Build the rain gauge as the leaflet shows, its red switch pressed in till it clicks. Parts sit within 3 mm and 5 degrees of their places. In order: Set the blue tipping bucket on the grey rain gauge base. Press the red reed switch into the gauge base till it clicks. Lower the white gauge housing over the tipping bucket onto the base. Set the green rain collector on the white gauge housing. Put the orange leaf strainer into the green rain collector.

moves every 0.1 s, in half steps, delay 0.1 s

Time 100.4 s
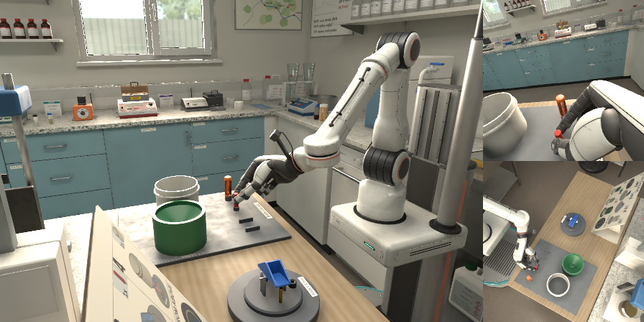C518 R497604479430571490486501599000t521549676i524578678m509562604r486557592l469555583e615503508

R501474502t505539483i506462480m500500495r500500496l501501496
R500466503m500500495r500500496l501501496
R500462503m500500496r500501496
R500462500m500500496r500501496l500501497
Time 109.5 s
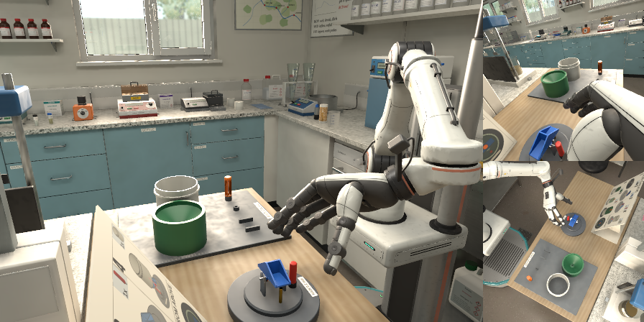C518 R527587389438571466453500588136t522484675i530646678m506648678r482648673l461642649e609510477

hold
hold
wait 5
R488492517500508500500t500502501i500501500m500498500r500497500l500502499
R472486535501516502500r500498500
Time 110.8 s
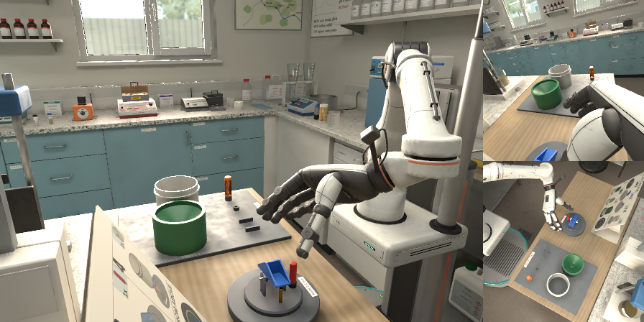C518 R518583399432570477468500595136t522486676i530647677m506648678r482648673l461646647e607510477

R437484572501536504500
R437488574499536506500
R435492576501534504500
R435494576501534504500
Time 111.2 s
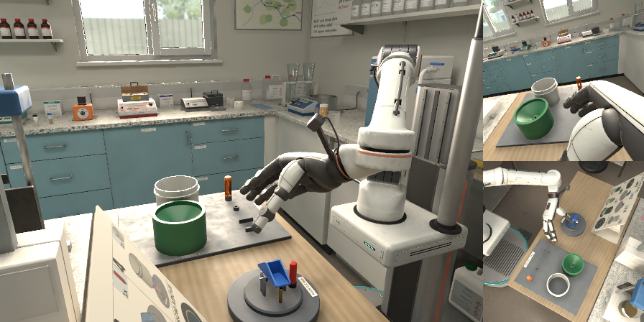C518 R505580414427569493490500600136t522486676i530647677m506648678r482648673l461646647e600512475

R435498576501534504500
R437498577502532506500
R436498580501532507500
R439498580501534507500
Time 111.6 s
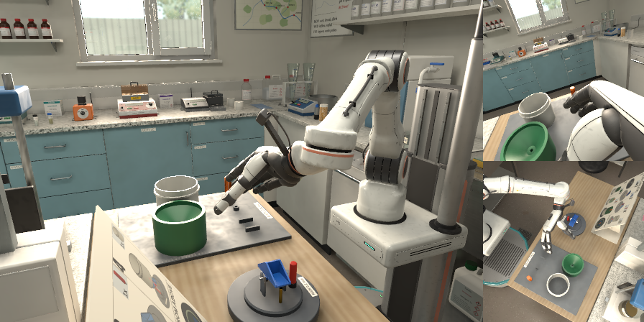C518 R489579434427566515519499598136t522486676i530647677m506648678r482648673l461646647e592516473

R442498578502532506500
R442498581502532506500
R443504579499528506500
R444512571501522504500
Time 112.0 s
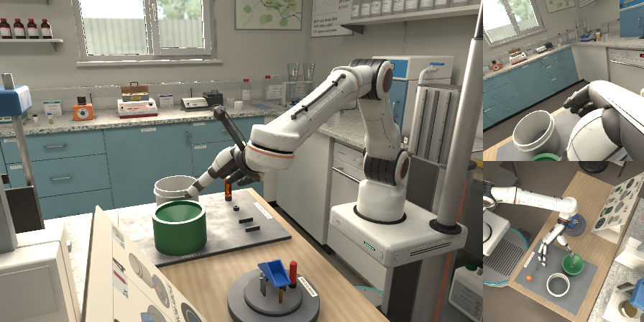C518 R476579452430563533543500590136t522486676i530647677m506648678r482648673l461646647e580521472

R453518553501514504500
R470520530500506503500
R489512514
hold
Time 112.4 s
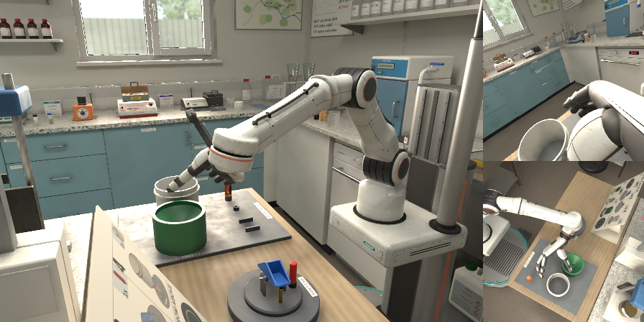C518 R466583464433562541553501585136t522486676i530647677m506648678r482648673l461646647e572526472

hold
hold
hold
hold
R485512510
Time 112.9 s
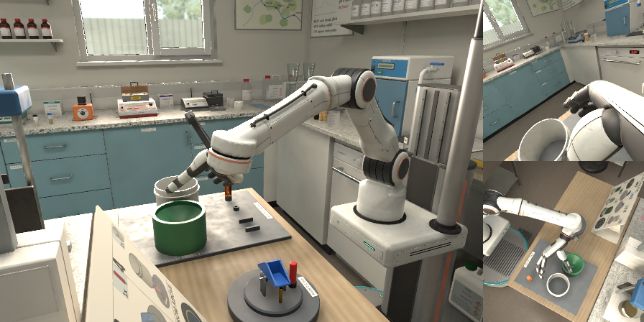C518 R466584465433562541553501585136t522486676i530647677m506648678r482648673l461646647e572526472

R471528518
R468534521
R472528520
R478524518
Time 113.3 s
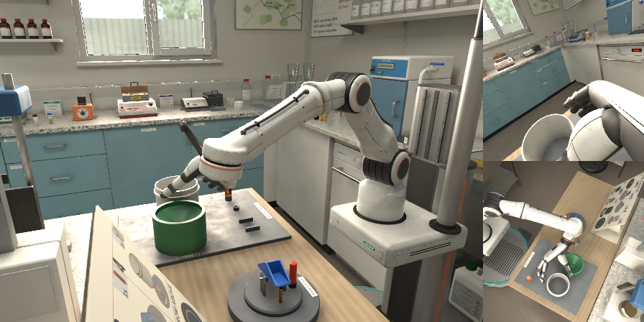C518 R461589467433562541553501585136t522486676i530647677m506648678r482648673l461646647e568529472

R481520515
R483516514
R484516513
R491510508
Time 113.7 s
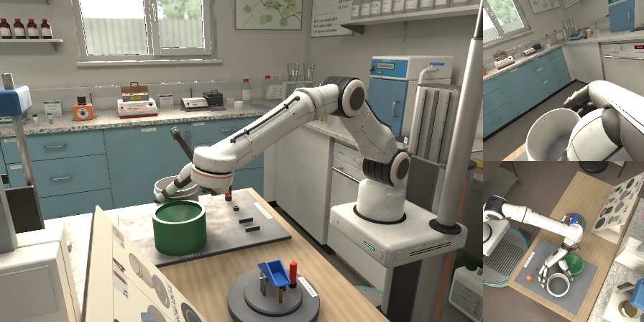C518 R456594470433562541553501585136t522486676i530647677m506648678r482648673l461646647e565532472

hold
hold
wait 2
Rt500507501i500493501m500495500r500495500l500496502
hold
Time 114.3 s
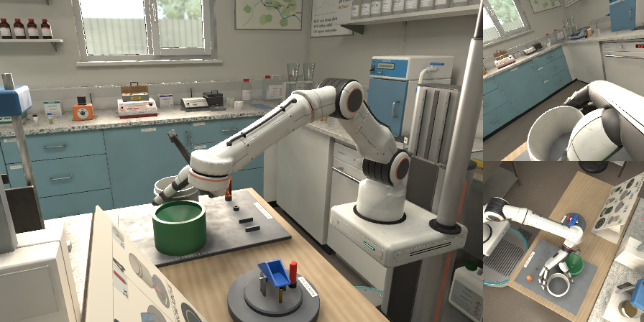C518 R455595471433562541553501585136t522486676i530647677m506648678r482648673l461646647e564532472

Rt500506500i500495500m500495500r500495500l500498501
Rt500499500i500501500m500495500r500495500
Rm500495500r500495500
Ri500501500m500495500r500495500l500504498
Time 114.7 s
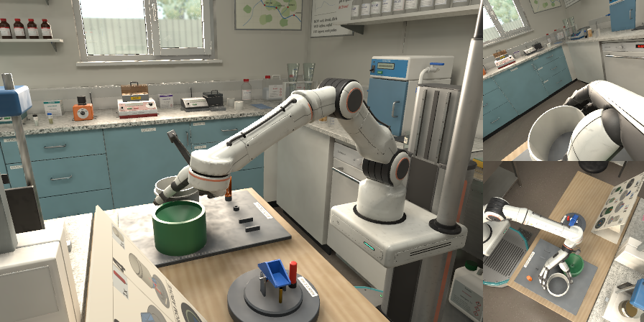C518 R455595471433562541553501585128t522492676i530641678m506642678r482642673l461642648e564532472

Rm500495500r500495500
Ri500501500m500495500r500495500
Rm500495500r500495500
Rt500505501i500498500m500499500r500499500
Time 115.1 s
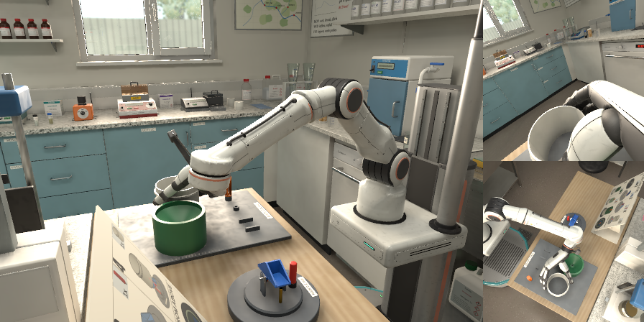C518 R455595471433562541553501585128t522490676i530642678m506635678r483635673l460646646e564532472

Rt500515503i500492501m500497500
Rt500525504i500488502m500495500l500499501
R503492503t500526503i500488502m500492500
R503480503i500487502m500491500
R501468502m500490500l500501499
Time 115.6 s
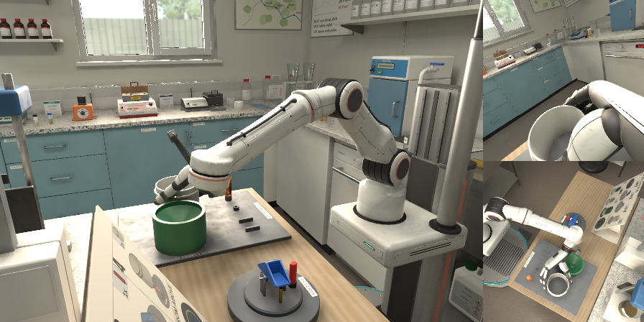C518 R455595471433562541553501585122t521494678i530640678m506635678r483633673l460645647e564532472

R501458502t502522503
R501456502
R501460502
R501472502
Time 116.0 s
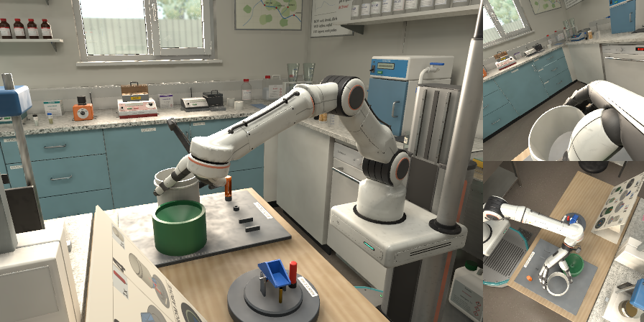C518 R455587471433562541553501585121t521495678i530640678m506635678r483633673l460646646e566530473

hold
R500494503
hold
R503496503
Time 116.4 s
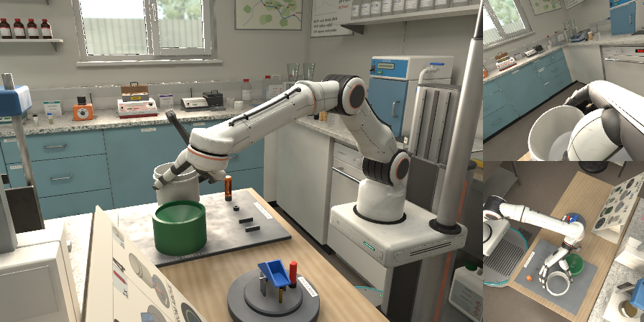C518 R455584471433562541553501585121t521495678i530640678m506635678r483633673l460646646e566530473

R508488509500498500500
R512470521500494500500
R526448523500490500500
R540434511500484500500
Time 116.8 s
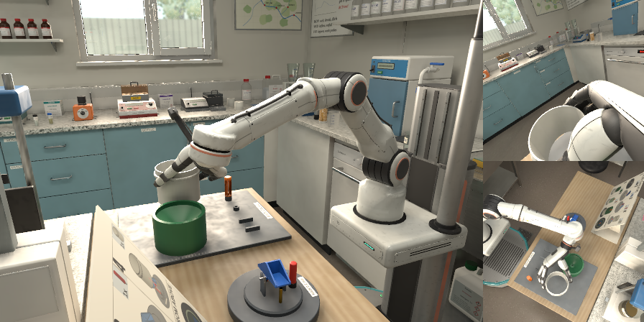C518 R455582472432562540552501586121t521495678i530640678m506635678r483633673l460646646e568527475

R551432484500478500500
R557442453499476498500
R558456432499476498500
R557466421500476500500t503523503i499486503
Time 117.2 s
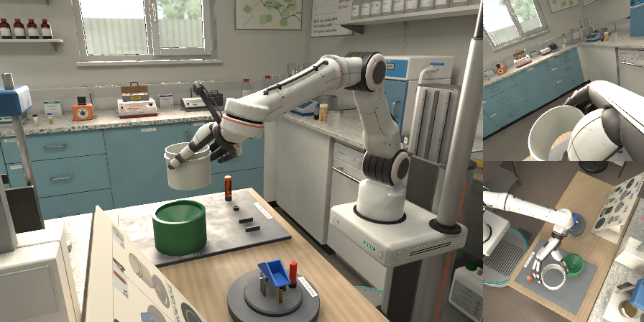C518 R465568469427562528536501593121t521495678i530640678m506635678r483633673l460646646e583515482

R553476419500478500500
R552482414500478500500
R553486413500476500500
R553490416500476500500
